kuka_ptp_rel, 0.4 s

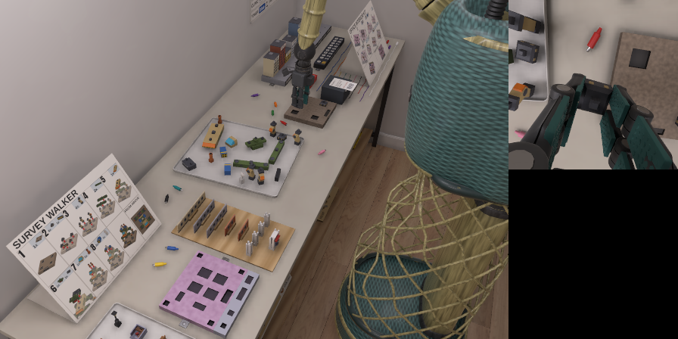R joints 126 12 -6 118 -12 -7 15, 603 -339 134, 1 0 -100, -28 -96 -1, 29. Torso joints 797. Base. Camera 292 1290 1188, 23 -72 -66, -95 -30 1

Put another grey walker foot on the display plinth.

PTP_REL {A1 -3.41, A2 5.10, A3 -4.20, A4 2.84, A5 -6.11, A6 7.30, A7 -7.20}
GRIP(0.4)
